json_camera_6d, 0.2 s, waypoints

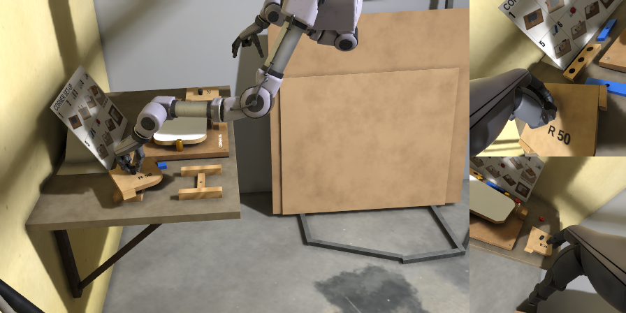R 57 -434 2097, 5 86 50, -97 -7 21, 96, tips 15 -12 123, 26 105 124, 5 106 126, -11 40 66, -27 38 59. L -333 36 1607, 5 87 50, 95 10 -28, 13, tips 15 -32 124, 22 -60 125, 5 -60 125, -12 -42 57, -28 -40 51. Base. Camera 876, -5 -87 -50
{"right": {"position": [0.057, -0.434, 2.097], "rotation": [-0.220, 0.502, -0.836, -0.974, -0.071, 0.213], "gripper": 0.096, "thumb": [0.015, -0.012, 0.123], "index": [0.026, 0.105, 0.124], "middle": [0.005, 0.106, 0.126], "ring": [-0.011, 0.040, 0.066], "little": [-0.027, 0.038, 0.059]}, "left": {"position": [-0.333, 0.036, 1.607], "rotation": [0.299, -0.488, 0.820, 0.953, 0.104, -0.285], "gripper": 0.013, "thumb": [0.015, -0.032, 0.124], "index": [0.022, -0.060, 0.125], "middle": [0.005, -0.060, 0.125], "ring": [-0.012, -0.042, 0.057], "little": [-0.028, -0.040, 0.051]}, "base": [0.000, 0.000, 0.000]}

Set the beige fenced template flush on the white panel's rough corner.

{"right": {"position": [0.057, -0.434, 2.097], "rotation": [-0.226, 0.502, -0.835, -0.973, -0.072, 0.220], "gripper": 0.096, "thumb": [0.015, -0.012, 0.124], "index": [0.026, 0.105, 0.125], "middle": [0.005, 0.105, 0.126], "ring": [-0.011, 0.040, 0.066], "little": [-0.027, 0.038, 0.059]}, "left": {"position": [-0.327, 0.020, 1.616], "rotation": [0.007, -0.499, 0.867, 0.999, -0.043, -0.033], "gripper": 0.000, "thumb": [0.018, -0.058, 0.113], "index": [0.021, -0.047, 0.120], "middle": [0.005, -0.047, 0.119], "ring": [-0.012, -0.043, 0.056], "little": [-0.027, -0.040, 0.051]}, "base": [0.000, 0.000, 0.000]}
